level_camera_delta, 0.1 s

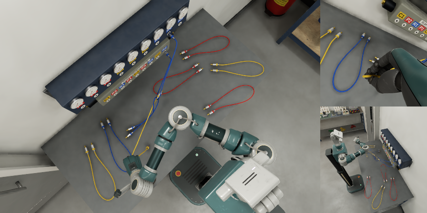R -152 1145 -36, -9 100 -4, -44 0 90, 0, tips 16 47 122, 27 48 125, 5 43 122, -10 43 56, -22 42 51. Base. Camera 1322, 0 97 22, 100 0 0

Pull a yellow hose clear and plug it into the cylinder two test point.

R499483497500500500500t502521488i494489495m499493495r500500500l500500500 B500500500
